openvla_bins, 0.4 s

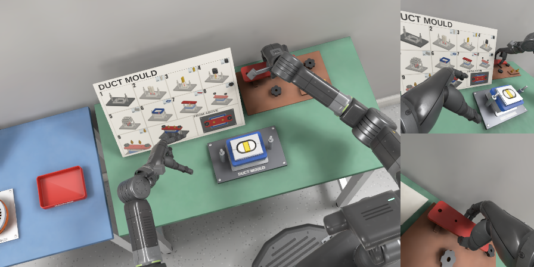R 231 -221 1743, 9 32 94, -24 -91 33, 48, tips 15 14 124, 23 77 125, 6 77 125, -10 41 58, -21 40 53. L -46 60 1584, 78 4 62, 24 90 -35, 96, tips 15 11 123, 24 -102 125, 6 -105 125, -10 -40 66, -21 -39 59. Base. Camera 1641, -10 -34 -94

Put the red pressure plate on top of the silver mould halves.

140 162 98 128 128 128 88 128 128 128 128 128 128 128 128 128 128 129 127 128 129 127 128 128 128 128 128 128 254 128 128 128 128 128 128 128 128 128 128 128 128 128 128 128 128 128 128
